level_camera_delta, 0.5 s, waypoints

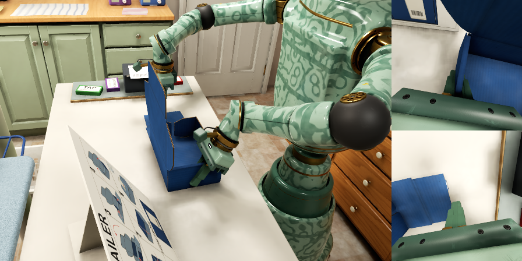R -84 567 989, 0 100 1, -33 -1 94, 0. L 29 580 615, -50 85 -16, -31 0 95, 9. Base. Camera 606, 3 57 82, 100 -6 0

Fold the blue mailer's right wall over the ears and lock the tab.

R498529504500504500500 L499503499499500501491
